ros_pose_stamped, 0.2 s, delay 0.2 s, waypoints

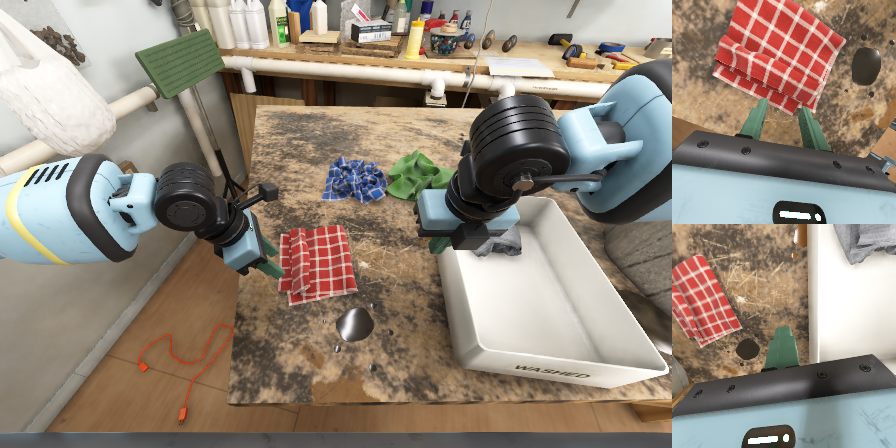R 442 -166 154, 21 0 -98, 1 -100 0, 0. L 468 120 70, 14 -37 -92, -93 -37 1, 44. Base. Head 0 47. Camera 184 0 483, 68 0 -73, 0 -100 0
right_pose: {position: {x: 0.4415, y: -0.1665, z: 0.1539}, orientation: {x: 0.994, y: 0.004, z: 0.106, w: 0.000}}
right_gripper: {position: 0.0000}
left_pose: {position: {x: 0.4683, y: 0.1202, z: 0.0700}, orientation: {x: 0.811, y: -0.550, z: 0.163, w: 0.117}}
left_gripper: {position: 0.0439}
base: {forward: 0.0000, left: 0.0000, turn_left: 0.000}
head: {pan: 0.000, tilt: 0.821}

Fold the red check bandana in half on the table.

right_pose: {position: {x: 0.4419, y: -0.1663, z: 0.1539}, orientation: {x: 0.994, y: 0.004, z: 0.105, w: 0.000}}
right_gripper: {position: 0.0018}
left_pose: {position: {x: 0.4733, y: 0.1152, z: 0.0450}, orientation: {x: 0.739, y: -0.627, z: 0.183, w: 0.164}}
base: {forward: -0.0005, left: 0.0000, turn_left: 0.000}
head: {pan: 0.000, tilt: 0.823}
